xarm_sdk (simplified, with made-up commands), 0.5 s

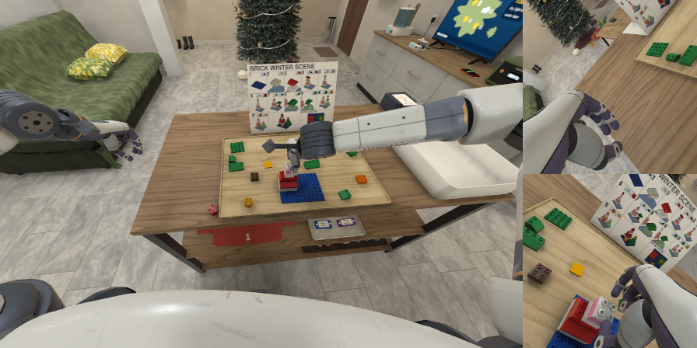R 525 -59 924, 1 0 -100, 99 14 1, 22, tips 16 21 107, 18 72 108, 6 44 68, -10 41 60, -21 40 54. L 469 429 991, 0 0 -100, -99 17 0, 16, tips 15 -31 124, 24 -62 126, 6 -62 125, -10 -40 66, -22 -39 60. Base. Head 5 51. Camera 126 7 1365, 62 6 -78, 9 -100 0
right.set_servo_cartesian([524.7, -58.7, 923.5, 179.7, 0.2, 97.9])
right.set_gripper_position(192)
right.move_thumb(16.5, 21.5, 106.7)
right.move_index(17.7, 72.1, 107.9)
right.move_middle(6.3, 44.2, 68.4)
right.move_ring(-9.8, 41.4, 59.6)
right.move_little(-21.4, 40.0, 54.3)
left.set_servo_cartesian([469.0, 429.3, 990.7, -179.8, -0.1, -99.8])
left.set_gripper_position(140)
left.move_thumb(15.1, -31.4, 124.2)
left.move_index(23.6, -62.3, 125.7)
left.move_middle(6.1, -62.1, 125.1)
left.move_ring(-9.9, -40.0, 66.3)
left.move_little(-21.5, -38.8, 60.0)
base.move(0.0, 0.0, 0.0)
head.move(5.1, 51.3)

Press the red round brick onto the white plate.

right.set_servo_cartesian([490.2, 7.9, 938.0, 179.9, 0.2, 99.1])
right.set_gripper_position(185)
right.move_thumb(17.1, 22.2, 106.7)
right.move_index(17.6, 72.4, 107.9)
right.move_middle(6.3, 44.0, 73.4)
right.move_ring(-9.7, 40.4, 65.1)
right.move_little(-21.8, 39.7, 58.2)
left.set_servo_cartesian([468.9, 429.4, 990.6, -179.8, -0.1, -99.8])
left.move_thumb(15.4, -31.7, 124.5)
left.move_index(23.6, -62.2, 125.7)
left.move_middle(6.1, -62.9, 125.7)
left.move_ring(-9.9, -40.0, 66.4)
left.move_little(-21.4, -39.4, 59.7)
base.move(-0.1, 0.0, 0.0)
